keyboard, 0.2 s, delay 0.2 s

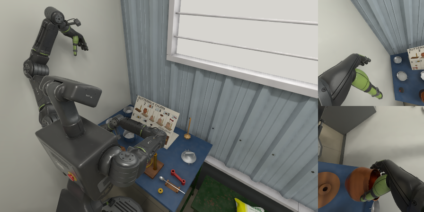R -367 822 765, -13 91 40, -95 0 -32, 88, tips 16 -6 125, 22 96 125, 4 98 125, -13 97 122, -27 90 109. L -476 276 959, 0 100 0, -16 0 -99, 96, tips 15 12 123, 21 -106 124, 4 -106 125, -13 -107 122, -28 -104 102. Base. Camera 961, 1 58 81, 100 -2 0

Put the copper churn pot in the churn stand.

R> d37 r10 s25 q5 x15
